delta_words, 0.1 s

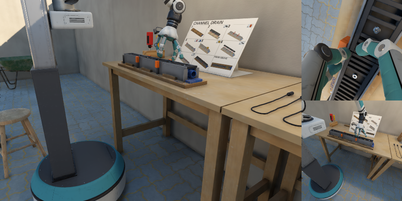R 62 133 1082, -31 93 -20, 95 30 -9, 122, tips 0 -17 147, 23 -8 147, 44 60 147, -68 94 130, -23 -7 147. Base. Camera 1100, 0 34 94, 100 1 0

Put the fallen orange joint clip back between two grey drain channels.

R right 6 up 10 away 4 tipaway 0 close 60t500477500i517495500m472463495r540445517l483494500 B500500500
